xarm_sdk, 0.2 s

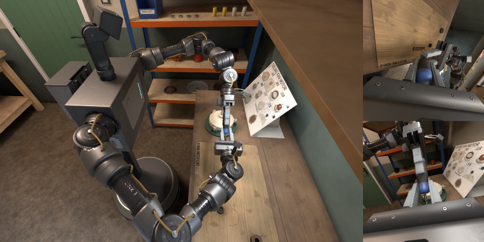R 551 -50 1011, 0 100 -1, 100 0 0, 26. L 550 -15 1034, 0 -73 -68, 0 -68 73, 29. Base. Camera 421 -573 1628, -10 68 -73, 99 10 -4
right.set_servo_cartesian([550.6, -49.7, 1011.3, -178.6, -89.7, 88.7])
right.set_gripper_position(204)
left.set_servo_cartesian([550.4, -15.1, 1033.8, 133.1, 0.2, 0.0])
left.set_gripper_position(223)
base.move(0.0, 0.0, 0.0)

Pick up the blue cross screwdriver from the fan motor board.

right.set_servo_cartesian([550.4, -48.8, 1011.1, -179.8, -89.6, 90.0])
right.set_gripper_position(389)
left.set_servo_cartesian([550.4, -15.3, 1033.9, 133.0, 0.1, 0.0])
left.set_gripper_position(0)
